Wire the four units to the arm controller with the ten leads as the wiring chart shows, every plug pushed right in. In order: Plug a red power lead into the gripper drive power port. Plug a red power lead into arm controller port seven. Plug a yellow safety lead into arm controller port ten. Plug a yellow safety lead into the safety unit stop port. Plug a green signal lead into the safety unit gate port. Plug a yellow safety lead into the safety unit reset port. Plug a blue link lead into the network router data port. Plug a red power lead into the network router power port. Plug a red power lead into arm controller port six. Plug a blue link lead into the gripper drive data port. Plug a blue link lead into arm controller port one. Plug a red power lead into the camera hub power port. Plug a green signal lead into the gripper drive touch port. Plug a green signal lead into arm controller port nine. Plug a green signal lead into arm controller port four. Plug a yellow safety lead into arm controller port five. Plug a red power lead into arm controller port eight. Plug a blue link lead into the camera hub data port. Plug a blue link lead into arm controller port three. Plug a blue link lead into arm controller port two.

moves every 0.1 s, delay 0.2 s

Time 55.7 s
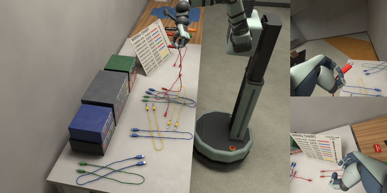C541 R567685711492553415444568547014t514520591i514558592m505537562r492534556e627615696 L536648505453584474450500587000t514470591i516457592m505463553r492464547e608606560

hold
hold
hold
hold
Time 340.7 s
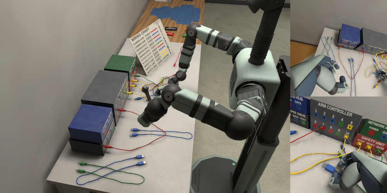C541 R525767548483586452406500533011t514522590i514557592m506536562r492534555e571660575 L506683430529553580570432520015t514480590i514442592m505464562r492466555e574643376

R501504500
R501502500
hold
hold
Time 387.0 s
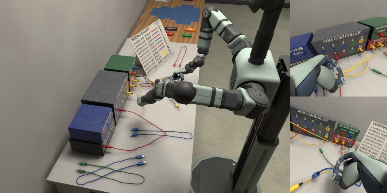C541 R550746563475587457414500551000t516530591i519541592m506538553r491536548e594642592 L500735509516581557598483497000t514468591i517457592m505463556r491465549e540654427

R517501477499481500500m500500502r500500501
R517503476500481500500
R517503476500482500500m500500502r500499502
R516503476500483499500
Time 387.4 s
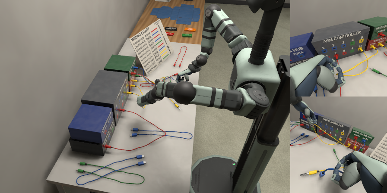C541 R558745554487586451403500524000t515530591i517542592m506538554r491536548e599642595 L500735509516581557598483497000t514468591i517457592m505463556r491465549e540654427

R513502482500488499500
R508501488500492500500
R504500494
R502499498500499500500
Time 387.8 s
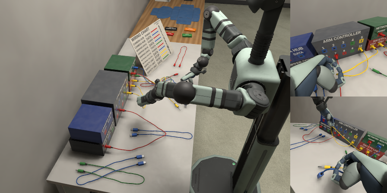C541 R564746545499587450400500501000t515530591i517542592m506538556r491535550e597644595 L500735509516581557598483497000t514468591i517457592m505463556r491465549e540654427

hold
hold
hold
hold
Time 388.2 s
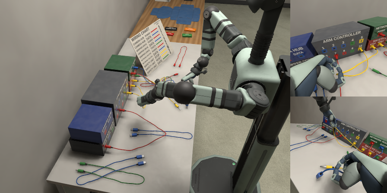C541 R565746545500586450400500500000t515530591i517542592m506538556r491535550e597644595 L500735509516581557598483497000t514468591i517457592m505463556r491465549e540654427

hold
hold
hold
hold
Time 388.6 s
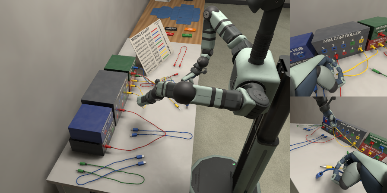C541 R565746545500586450400500500000t515530591i517542592m506538556r491535550e597644595 L500735509516581557598483497000t514468591i517457592m505463556r491465549e540654427

hold
hold
hold
hold
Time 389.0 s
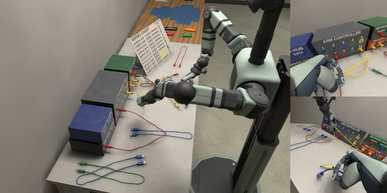C541 R565746545500587450400500500000t515530591i517542592m506538556r491535550e597644595 L500735509516581557598483497000t514468591i517457592m505463556r491465549e540654427

hold
hold
hold
hold
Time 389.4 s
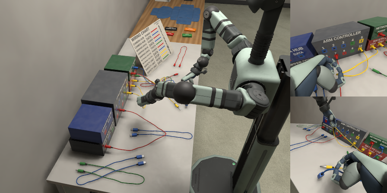C541 R565746545500587450400500500000t515530591i517542592m506538556r491535550e597644595 L500735509516581557598483497000t514468591i517457592m505463556r491465549e540654427

hold
hold
hold
hold
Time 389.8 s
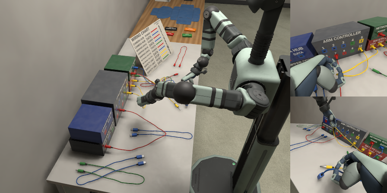C541 R565746545500586450400500500000t515530591i517542592m506538556r491535550e597644595 L500735509516581557598483497000t514468591i517457592m505463556r491465549e540654427

hold
hold
hold
hold
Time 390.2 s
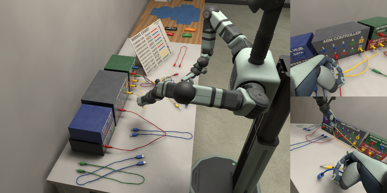C541 R565746545500586450400500500000t515530591i517542592m506538556r491535550e597644595 L500735509516581557598483497000t514468591i517457592m505463556r491465549e540654427

hold
hold
R502503502 L502504498499501502500
R504507505 L504511496498501503500
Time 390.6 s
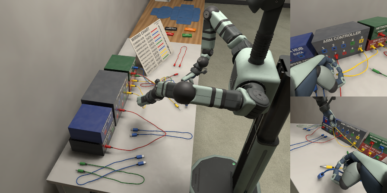C541 R565746545500586450400500500000t515530591i517542592m506538556r491535550e597644595 L500735509516581557598483497000t514468591i517457592m505463556r491465549e540654427

R505511508 L506517495497500505500
R505513510 L507521495496500507500
R505514511 L508523495496501507500
R506514512 L508524494496501507500
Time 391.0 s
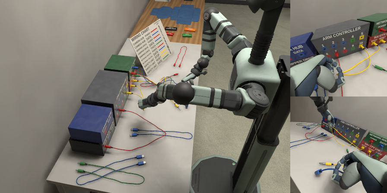C541 R566750548500586450400500500000t515530591i517542592m506538556r491535550e598647597 L501741508511584553599489497000t514468591i517457592m505463556r491465549e539655428

R505514513 L507523495496500507500
R504514513 L507522497497500505500
R503513513 L507521499498500503500e497519507
R503513514 L506520501
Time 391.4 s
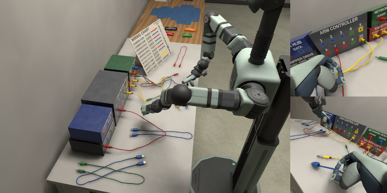C541 R568756554500586450400500500000t515530591i517542592m506538556r491535550e600653600 L504752506503588548600498496000t514468591i517457592m505463556r491465549e538661432

R503512513 L506519502
R503512512 L506519502
R502511510 L504517501
R502511508 L503514500
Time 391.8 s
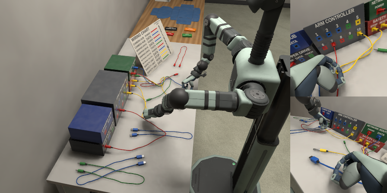C541 R569762560500586450400500500000t515530591i517542592m506538556r491535550e601658602 L506762507501588547600500497000t514468591i517457592m505463556r491465549e537668435

R502510507 L501510499
R501509506 L501507499
R501507504
R501505503m500499501
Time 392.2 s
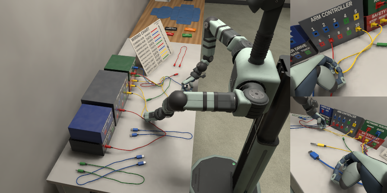C541 R569768564500586450400500500000t515530591i517542592m506538556r491535550e602663604 L506768507501588547600500497000t514468591i517457592m505463556r491465549e537673437

Rt499501499i499501499m500499502r500500502 Lt500500499i499499499m500500502r500500502
Rt499494501i498510500m500499504r500499504 Lt500507500i498490500m500500505r500501504
Rt499490500i498516500m500500505r500499505 Lt500511501i498485500m500500506r500501505
Rt499490500i498514500m500500505r500499504 Lt500511501i498486500m500500504r500501504
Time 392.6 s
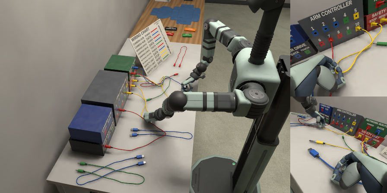C541 R569770566500586450400500500000t515529591i516545592m506536558r492535552e602665604 L507768507501588547600500497000t514470590i516455591m505463558r492466551e537674437

Lm500500502
Lr500500501
L501500499t500501499
L501499499
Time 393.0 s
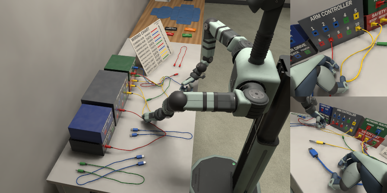C541 R569770565500587450400500500015t514520591i514559592m506536563r492534555e602665604 L507768507501588547600500497015t514480591i514441591m505463562r492467555e537674437

R501496499 L501494499
R501491499 L501488499
R501486499 L500482498
R501481499 L500476496
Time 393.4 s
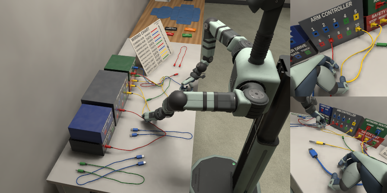C541 R569768565500586450400500500015t514520591i514559592m506536563r492534555e603665604 L507767507501588547600500497016t514480590i514441591m505463562r492466555e537673437

R501475499 L499470491
R501470499 L498465487
R501466499 L497462483
R501465499 L497462479501499498500
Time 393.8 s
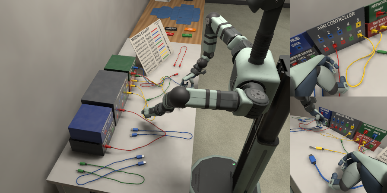C541 R569758566500586450400500500015t514520591i514559592m506536563r492534555e604653602 L506753504501588547600500497016t514480590i514441591m505463562r492466555e538662431

R501472499 L498465473503497494500
R500480499 L499466468504496492500e513480460
R501490498 L499467464504495490500e516483457
R501497499 L500468463505494489500
